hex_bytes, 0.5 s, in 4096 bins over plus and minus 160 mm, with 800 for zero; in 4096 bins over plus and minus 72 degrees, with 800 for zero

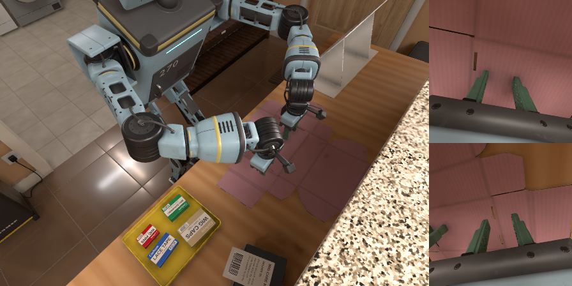R 121 732 438, 10 99 14, -62 17 -77, 40. L 232 775 610, 0 100 -1, -66 0 -75, 43. Base. Camera 1590, -6 80 59, 100 7 0

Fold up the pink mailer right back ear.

AF99D17E37AC7FC7FEA298008008008008008009E1800800800
